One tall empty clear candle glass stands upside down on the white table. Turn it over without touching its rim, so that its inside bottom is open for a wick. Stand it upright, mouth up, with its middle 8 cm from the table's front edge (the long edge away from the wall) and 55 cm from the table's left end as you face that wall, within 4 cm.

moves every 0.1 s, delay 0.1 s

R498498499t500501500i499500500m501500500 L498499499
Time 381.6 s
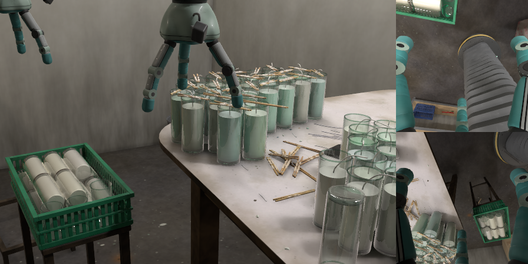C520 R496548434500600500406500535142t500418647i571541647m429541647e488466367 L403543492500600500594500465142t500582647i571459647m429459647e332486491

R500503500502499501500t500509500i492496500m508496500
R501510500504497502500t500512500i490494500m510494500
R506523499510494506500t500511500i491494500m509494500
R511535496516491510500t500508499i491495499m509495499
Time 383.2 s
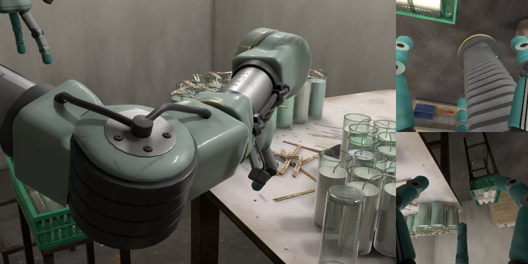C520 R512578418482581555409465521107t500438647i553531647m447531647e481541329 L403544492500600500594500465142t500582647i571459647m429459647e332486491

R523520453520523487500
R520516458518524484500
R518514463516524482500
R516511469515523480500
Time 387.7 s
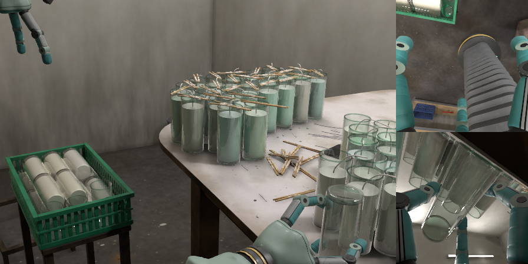C520 R551593401581502559441500581067t500455647i534521647m466520647e434593357 L403543492500600500594500465142t500582647i571459647m429459647e332486491

Rt500512497i490492496m510492496
Rt500513498i489491497m511492497
Rt500515497i489490497m511491497
Rm509491498
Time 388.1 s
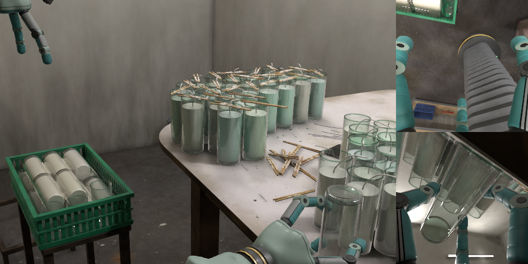C520 R551593401581502559441500581062t500456646i531520646m470519646e434593357 L403543492500600500594500465142t500582647i571459647m429459647e332486491

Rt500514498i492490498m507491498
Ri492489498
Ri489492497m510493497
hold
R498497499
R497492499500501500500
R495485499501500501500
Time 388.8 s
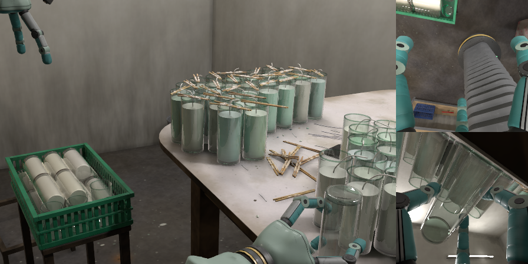C520 R551593401581502559441500581059t500457647i528521646m473520646e433593357 L403543492500600500594500465142t500582647i571459647m429459647e332486491

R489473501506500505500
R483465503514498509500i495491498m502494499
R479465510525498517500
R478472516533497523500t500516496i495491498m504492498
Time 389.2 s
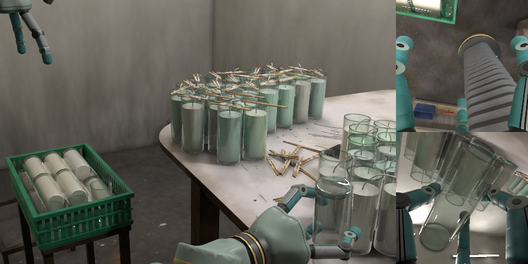C520 R547584402580503560441488580050t500459646i524519644m478517644e430594357 L403543492500600500594500465142t500582647i571459647m429459647e332486491

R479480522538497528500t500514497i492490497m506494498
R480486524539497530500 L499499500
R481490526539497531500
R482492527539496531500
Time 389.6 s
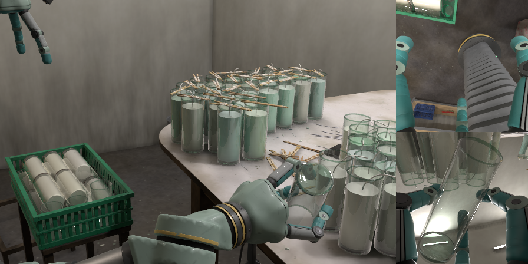C520 R540578410578502563452437561046t500461646i524519645m480514643e426595371 L403543492500600500594500465142t500582647i571459647m429459647e332486491

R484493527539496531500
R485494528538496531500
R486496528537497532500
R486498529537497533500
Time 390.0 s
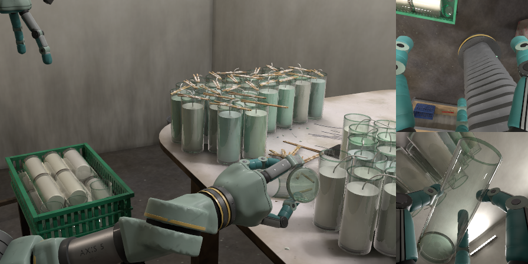C520 R535577420574500567482404520046t500461646i523519645m480514643e423594387 L403543492500600500594500465142t500582647i571459647m429459647e332486491

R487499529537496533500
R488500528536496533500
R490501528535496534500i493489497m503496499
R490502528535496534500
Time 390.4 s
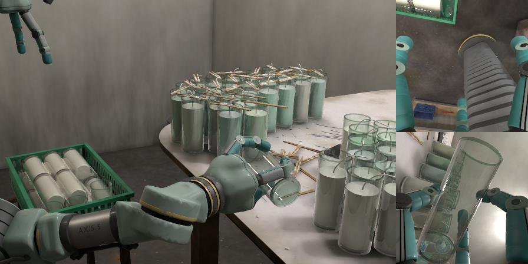C520 R530577430571499570523406476046t500461646i523519645m480513643e420590401 L403543492500600500594500465142t500582647i571459647m429459647e332486491

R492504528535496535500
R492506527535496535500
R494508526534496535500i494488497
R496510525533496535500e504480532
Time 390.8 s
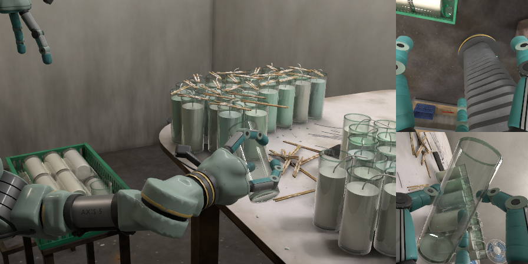C520 R528579440568498573559442444046t500461646i523519645m480513644e419584414 L403543492500600500594500465142t500582647i571459647m429459647e332486491

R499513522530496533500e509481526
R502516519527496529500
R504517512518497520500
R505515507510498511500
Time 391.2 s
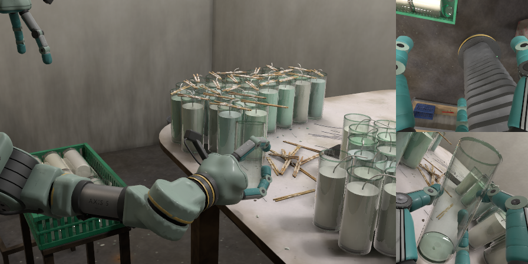C520 R528585448565497576575491435046t500461646i523519645m480513644e422579421 L403543492500600500594500465142t500582647i571459647m429459647e332486491

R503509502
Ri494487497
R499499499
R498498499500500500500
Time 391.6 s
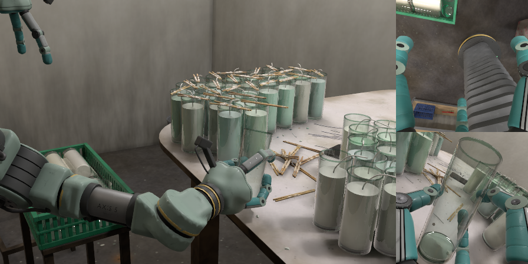C520 R529588449565497576576500435046t500461646i523519645m480513644e424579421 L403543492500600500594500465142t500582647i571459647m429459647e332486491

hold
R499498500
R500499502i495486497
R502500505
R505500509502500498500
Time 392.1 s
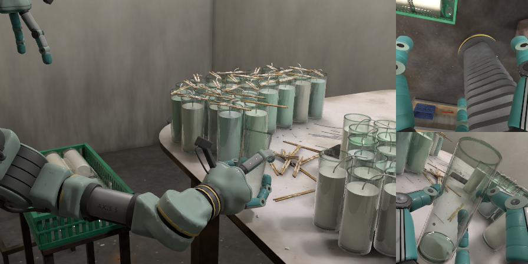C520 R530589450565497576576500435046t500461646i524519645m480513644e424579421 L403543492500600500594500465142t500582647i571459647m429459647e332486491

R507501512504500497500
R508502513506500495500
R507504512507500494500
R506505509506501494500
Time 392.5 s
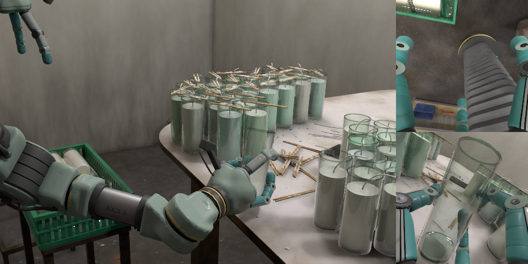C520 R533590455564489576576500435046t500461646i524518645m480513644e428578421 L403543492500600500594500465142t500582647i571459647m429459647e332486491

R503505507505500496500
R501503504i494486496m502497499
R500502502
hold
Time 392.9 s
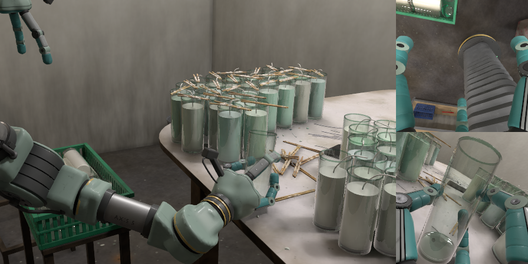C520 R534592457564483575576500435046t500461646i524518645m481514644e430578420 L403543492500600500594500465142t500582647i571459647m429459647e332486491

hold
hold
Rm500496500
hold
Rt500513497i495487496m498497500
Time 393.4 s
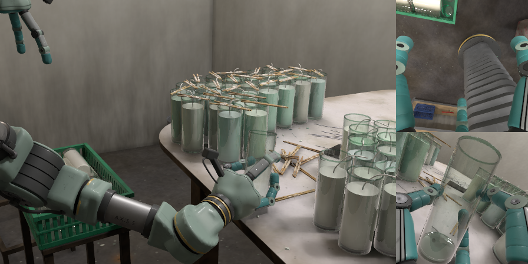C520 R534592457564484575576500436046t500461646i524518645m481513644e431578420 L403543492500600500594500465142t500582647i571459647m429459647e332486491

R498500498t500511498i497489498m496499501
R497500497t500510498i498490498m495499501
R496501495498500501500t500509498i499491498m495500501
R495501494497500502500t500508499i499492499m496500501
R495502493495500504500i499493499
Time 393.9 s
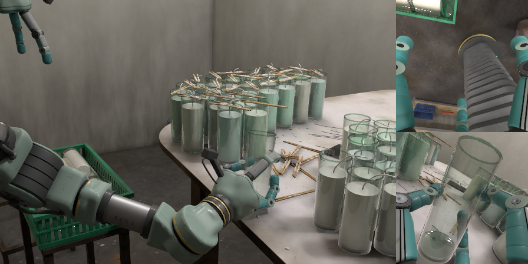C520 R533592456564485576576500436050t500460647i525518645m476515645e430578420 L403543492500600500594500465142t500582647i571459647m429459647e332486491

R495502492494500504500i498495500m501499500
R495502492494500504500m501498499
R496502492495500504500t500508498i498496499
R496502494
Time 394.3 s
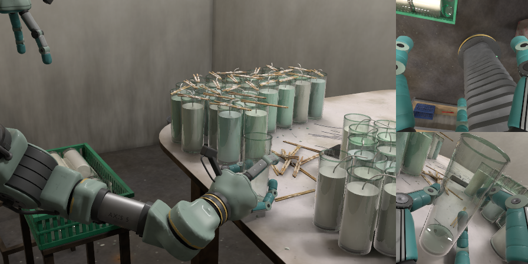C520 R532593454564493576576500436048t500463646i525517646m476515645e427579420 L403543492500600500594500465142t500582647i571459647m429459647e332486491

Rm500499500
R497500498499500500500t500504499i500497500
hold
hold
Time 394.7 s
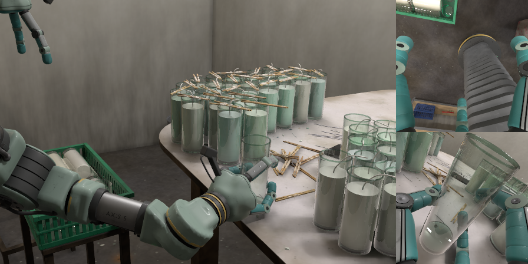C520 R532593453565495576576500435048t500464646i525517645m476515645e427579420 L403543492500600500594500465142t500582647i571459647m429459647e332486491

hold
Rt500503500i501497500m499499500
Rt500499500i505500501m494502501
Rt500495500i510503501m489505501
Rt500494500i511504501m488506501
Rt500494500i509504500
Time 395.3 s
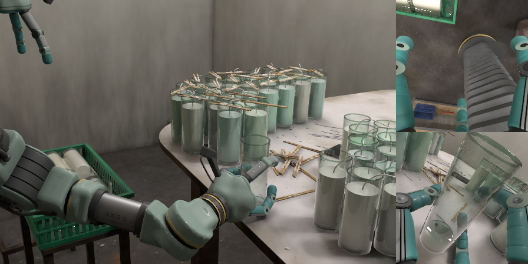C520 R532594453565495576576500435062t500460646i533520646m468519646e426579419 L403543492500600500594500465142t500582647i571459647m429459647e332486491

Rt500497500i505502500
Rt500499500i502501500m496502500
R499499499m496501500
R499498499t500492500i507504500m488506500
R500497498t500491500i508504500m486507500
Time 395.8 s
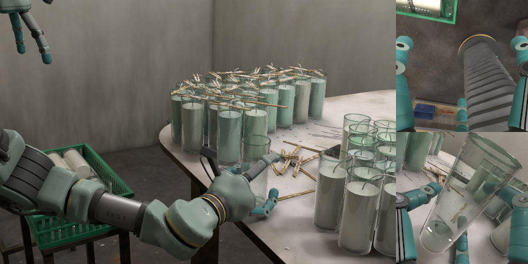C520 R532593453564495576576500436072t500455646i538522647m463522647e427579419 L403543492500600500594500465142t500582647i571459647m429459647e332486491

R500496498i507504500m485507499
R500496497m489505499
R500496498m492503499
R500497498
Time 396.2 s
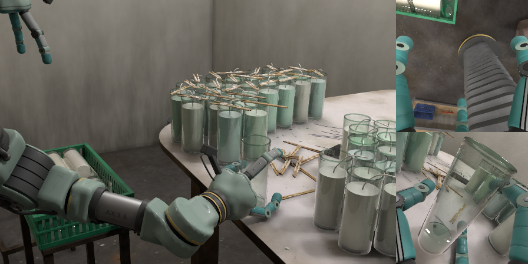C520 R532592453564495576576500435091t500448646i545526647m451528647e427579420 L403543492500600500594500465142t500582647i571459647m429459647e332486491

R500497499t500498500i502501500m495502499
R499497499
R497497497t500496500i504502500m495502499
R494498494m497501499
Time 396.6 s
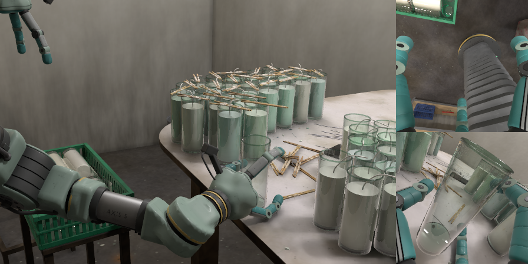C520 R532592452565495576576500435097t500446646i547527647m447530646e427579420 L403543492500600500594500465142t500582647i571459647m429459647e332486491

R489497488t500497500m498501500
R483496481i501501500m500500501e487505498
R477493473t500497500i503502500m499501500
R471489467m501500500
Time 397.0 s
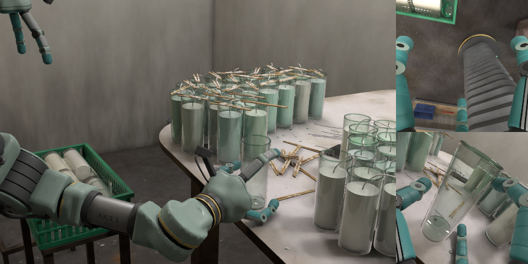C520 R528591447565495576576500435102t500443646i549528647m446531646e422581418 L403544492500600500594500465142t500582647i571459647m429459647e332486491

R469484465t500494500i505503500m499501500
R470479466
R476478473t500495500i505503500m498502501
R483481482i503502500
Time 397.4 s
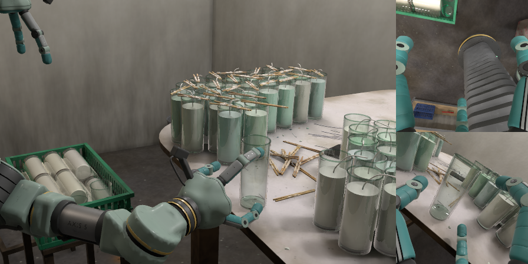C520 R517585435565495576576500435111t500437646i554531647m445532646e414585415 L403543492500600500594500465142t500582647i571459647m429459647e332486491

R491487490
R496492495
hold
R498498499
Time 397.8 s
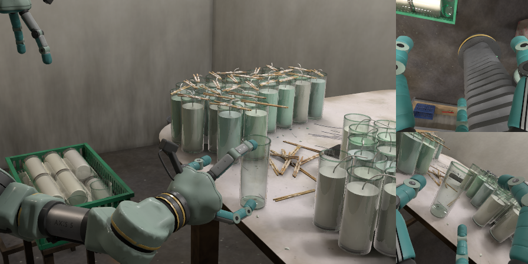C520 R515582432564495576576500435114t500435646i556532647m444533647e412585414 L403543492500600500594500465142t500582647i571459647m429459647e332486491

hold
hold
hold
hold
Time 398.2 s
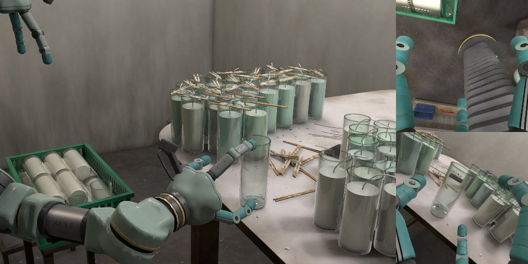C520 R515582432564495576576500435114t500435646i556532647m444533647e412585414 L403543492500600500594500465142t500582647i571459647m429459647e332486491

hold
hold
hold
hold
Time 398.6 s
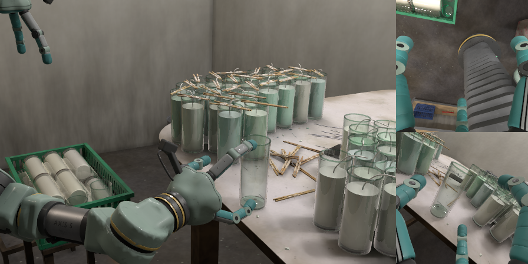C520 R515582432564495576576500435114t500435646i556532647m444533647e412585414 L403543492500600500594500465142t500582647i571459647m429459647e332486491

done
